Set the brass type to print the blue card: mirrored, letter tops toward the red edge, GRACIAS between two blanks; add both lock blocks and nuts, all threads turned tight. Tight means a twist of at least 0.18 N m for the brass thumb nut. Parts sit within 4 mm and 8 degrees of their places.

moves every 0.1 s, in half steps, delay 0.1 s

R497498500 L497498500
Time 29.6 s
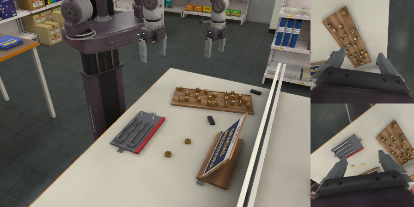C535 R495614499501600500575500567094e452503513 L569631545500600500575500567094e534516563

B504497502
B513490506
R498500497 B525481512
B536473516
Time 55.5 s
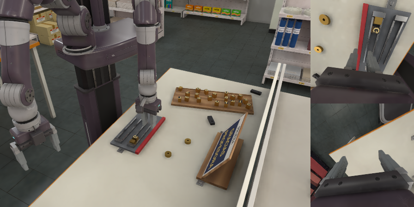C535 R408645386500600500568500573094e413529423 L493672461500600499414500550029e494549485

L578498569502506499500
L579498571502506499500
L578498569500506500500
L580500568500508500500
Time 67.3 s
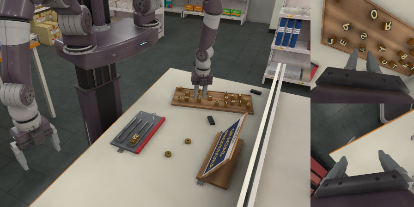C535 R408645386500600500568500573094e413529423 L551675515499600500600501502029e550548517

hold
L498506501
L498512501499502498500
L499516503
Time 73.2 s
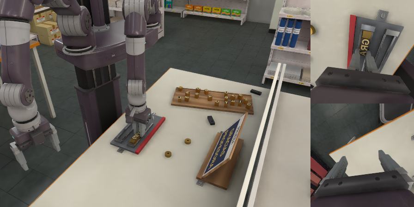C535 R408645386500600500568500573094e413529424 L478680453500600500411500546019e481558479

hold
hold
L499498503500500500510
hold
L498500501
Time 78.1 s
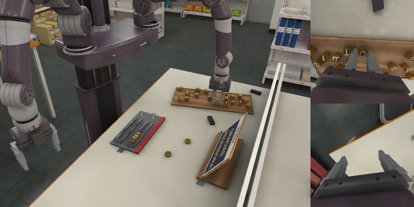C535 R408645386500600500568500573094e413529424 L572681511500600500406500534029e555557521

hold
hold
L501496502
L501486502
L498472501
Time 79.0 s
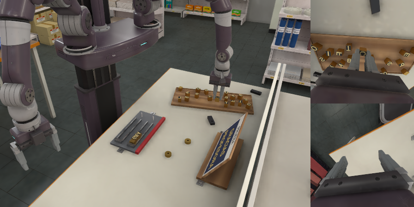C535 R408645386500600500568500573094e413529424 L571672510500600500406500533019e552547520

L437490463500502500500
L421496455498504501500
L414498452498504501500
L411500451500504500500
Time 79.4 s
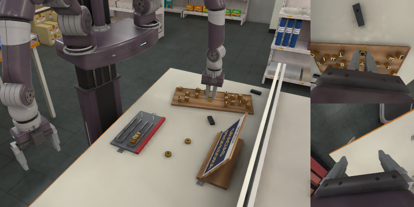C535 R408645386500600500568500573094e413529424 L557670502501600500407501536019e544545510

L411498451500504500500
L412498453
L412500453500504500500
L412500453
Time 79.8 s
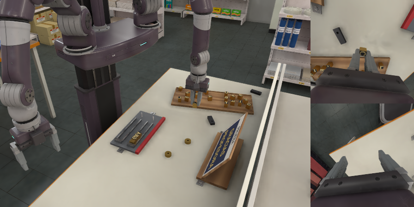C535 R408645386500600500568500573094e413529424 L538670491500600500408500538019e530544498

L413500450500504500500
L415498449
Re499502498 L413498450500504500500e416502470
Re499502498 L415498449500504500500e415504477
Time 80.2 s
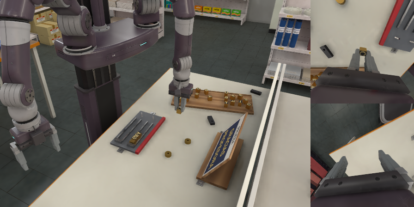C535 R408645386500600500568500573094e413529424 L518670480500600500409500541019e513544489

L415496449500504500500
L415498449
L415500449500504500500
L413500450
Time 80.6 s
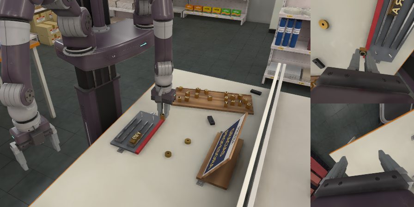C535 R408645386500600500568500573094e413529424 L499670469500600501410500543019e495545484

L417502453498504501500
L425508459
L447512471498502501500
L472510485
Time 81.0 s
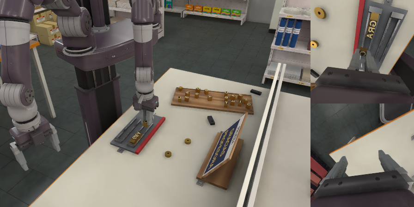C535 R407645386500600500568500573094e413529424 L482672459501600501411500545019e483549482

L490506495
hold
hold
hold
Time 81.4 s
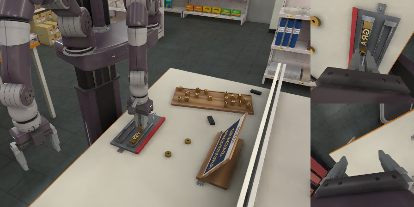C535 R408645386500600500568500573094e413529424 L480673457500600500411500546019e482550482

L498506501
L499516498
L500522500
L500520500
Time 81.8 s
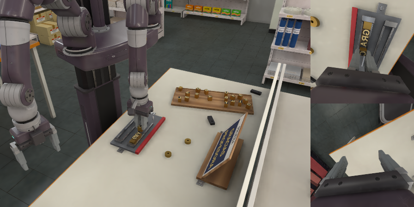C535 R408645386500600500568500573094e413529424 L480676457500600500411500546019e482553481

L498518501
L498512497
L498508497
L498504497
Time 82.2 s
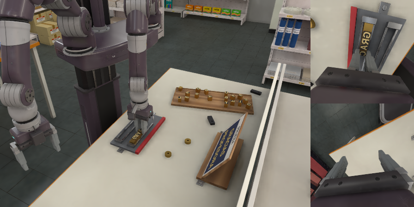C535 R408645386500600500568500573094e413529424 L480680457500600501411500546019e482557480

L498502497
hold
hold
L498498501500500500500
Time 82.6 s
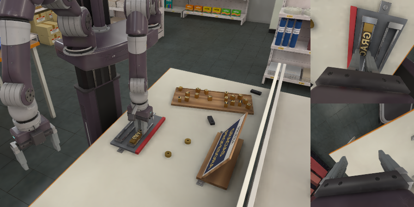C535 R408645386500600500568500573094e413529424 L480680456500600501411500546019e482557480

hold
hold
hold
L499498503
hold
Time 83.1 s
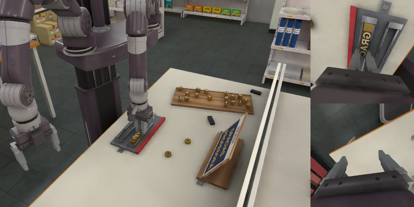C535 R408645386500600500568500573094e413529424 L480680457500600501411500546019e482557480

hold
hold
L499498503500500500510
L499498498
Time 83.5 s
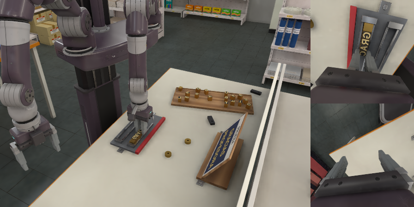C535 R408645386500600500568500573094e413529424 L480680457500600501411500546019e482557480

L498500497498500501500
L499500498
hold
hold
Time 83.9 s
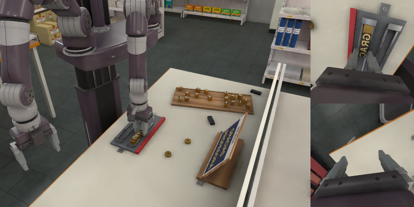C535 R408645386500600500568500573094e413529424 L479680456500600500411500546029e482557480

L499494503
L499484503
L500474504
L505466504500502500500
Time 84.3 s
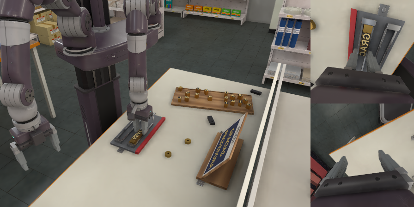C535 R408645386500600500568500573094e413529424 L479677456500600500411500546029e482555480

L515466509500506500500
L541478521500516500500
L569490535500524500500
L587496543500530500500
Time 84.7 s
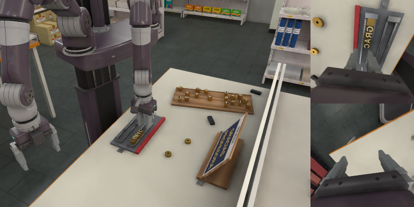C535 R408645386500600500568500573094e413529424 L491672461500600500418500557029e488549482

L597498546500532500500
L598498548500534500500
L598498548500536500500
L598498548500536500500
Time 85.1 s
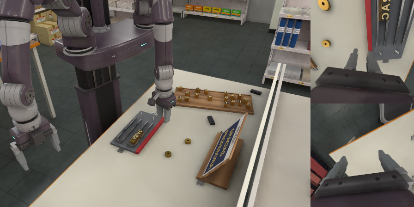C535 R408645386500600500568500573094e413529424 L509672469500600500433500574029e506547486

L598500548500534500500
L598500548502534499500
L599498547502534499500
L599498547499534498500
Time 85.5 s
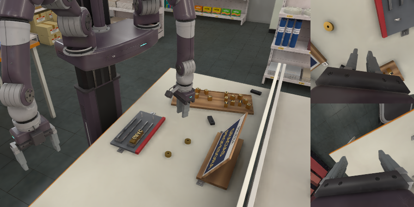C535 R408645386500600500568500573094e413529424 L531672479499600500455500589029e524547493

L599500547499534498500
L599500547500534500500
L599498547500534500500
L599498547501534497500
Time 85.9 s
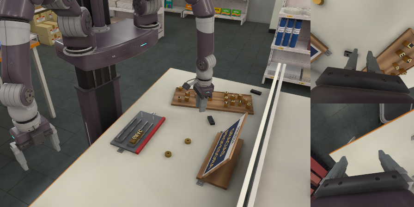C535 R408645386500600500568500573094e413529424 L552672489499600499479500598029e539548504

L599500547501536497500
L599500547502536499500
L599500547500534500500
L601498546499534498500
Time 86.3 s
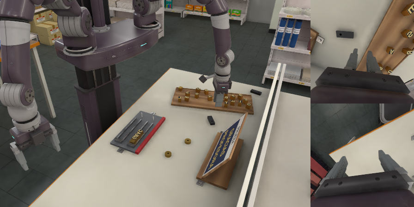C535 R408645386500600500568500573094e413529424 L574672498499600500505500600029e550552515

L599500547501534497500
L596506545502532499500
L585510539502530499500
L559512527499520498500
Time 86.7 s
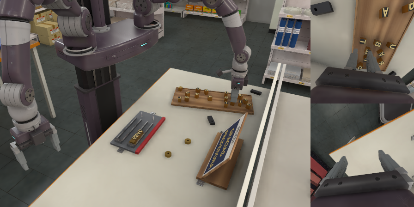C535 R408645386500600500568500573094e413529424 L594674507499600500529500596029e558560525

L533512515499510498500
L512506509
L504500502501502497500
hold
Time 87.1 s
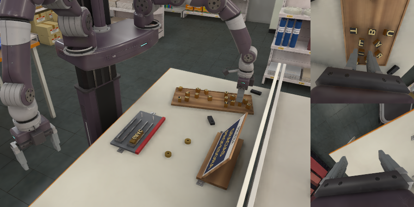C535 R408645386500600500568500573094e413529424 L599675509500600500534500594029e559563527

hold
L498504501
L497512499
L497518499
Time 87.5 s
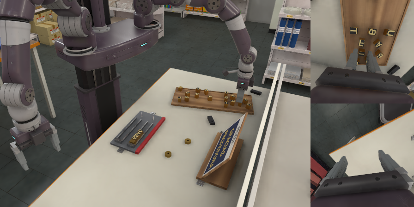C535 R408645386500600500568500573094e413529424 L598677509500600500534500594029e559564526

L499518498
L498516501
L499510503
L499506503
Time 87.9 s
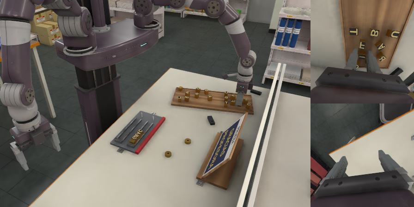C535 R408645386500600500568500573094e413529424 L598680509500600500534500594029e560568526

L498502501500500500471
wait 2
L499498503
L499496503
L499486503
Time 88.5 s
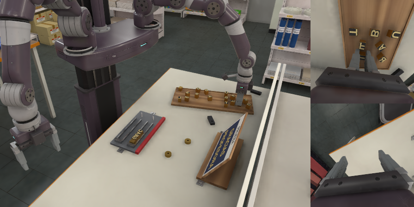C535 R408645386500600500568500573094e413529424 L598681509500600500534500594019e560568526

L498474501
L498460501
L496454500500502500500
L482462494500508500500
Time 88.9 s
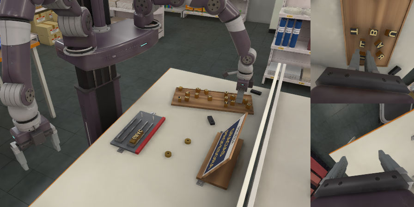C535 R408645386500600500568500573094e413529424 L598674509501600500534500594019e559561526

L461476486501516502500
L432488474501528502500
L406494462498540501500
L389498458498546501500
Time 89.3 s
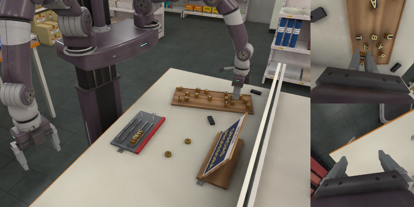C535 R408645386500600500568500573094e413529424 L587670504500600500549499587019e553553520

L384498456500548500500
L383498455500548500500
L385498454499548503500
L386500455499550503500
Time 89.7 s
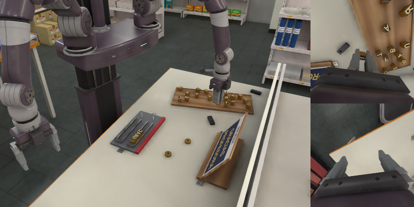C535 R408645386500600500568500573094e413529424 L562670494501600500576499565019e542547508

L383500455499550503500
L383498455499550503500
L383498455498550501500
Re501500502 L383500455498550501500e418496443
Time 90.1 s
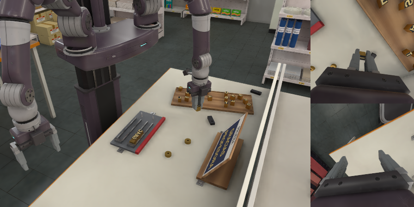C535 R408645386500600500568500573094e413529424 L537670484501600500595499532019e525545496

L383500455499548503500
L386500455501548502500
L385500454500550500500
L384498452498550501500
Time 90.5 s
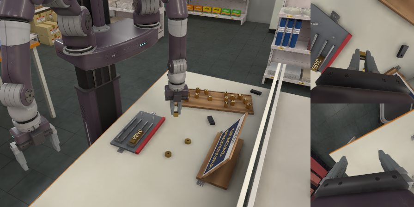C535 R408645386500600500568500573094e413529424 L512670473501600501600499495019e505545486

L384500456499548503500
L396504461499542503500
L412508465498536501500
L444512478498524501500
